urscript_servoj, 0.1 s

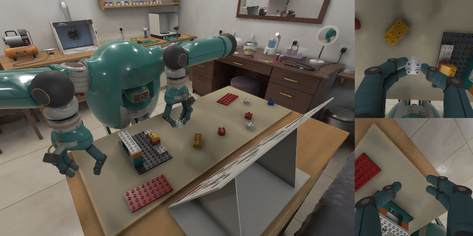R joints 113 91 -71 107 -75 98 -6, 473 -333 954, -3 -4 -100, -64 -77 5, 46, tips 0 -32 145, 12 31 146, -12 31 146. L joints 128 44 -75 100 -74 94 -7, 449 3 949, 0 3 -100, -4 -100 -3, 22, tips 0 20 145, 12 -19 146, -12 -18 146. Torso joints 373. Base. Camera 886 -332 1334, -66 50 -56, 62 79 -2
servoj([1.9769, 1.5932, -1.2340, 1.8746, -1.3086, 1.7111, -0.1128]) # right
rq_move(161) # right
set_thumb([0.000, -0.032, 0.145]) # right
set_index([0.012, 0.031, 0.146]) # right
set_middle([-0.012, 0.031, 0.146]) # right
servoj([2.2307, 0.7607, -1.3097, 1.7451, -1.3000, 1.6406, -0.1254]) # left
rq_move(211) # left
set_thumb([0.000, 0.020, 0.145]) # left
set_index([0.012, -0.019, 0.146]) # left
set_middle([-0.012, -0.018, 0.146]) # left
set_torso([0.373])
set_base([0.000, 0.000, 0.0000])

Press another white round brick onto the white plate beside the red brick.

servoj([1.9780, 1.5938, -1.2332, 1.8748, -1.3073, 1.7117, -0.1125]) # right
set_middle([-0.012, 0.032, 0.146]) # right
servoj([2.2638, 0.5850, -1.3223, 1.5586, -1.3204, 1.6368, -0.1348]) # left
rq_move(241) # left
set_thumb([0.000, -0.006, 0.132]) # left
set_index([0.012, 0.003, 0.137]) # left
set_middle([-0.012, 0.004, 0.137]) # left
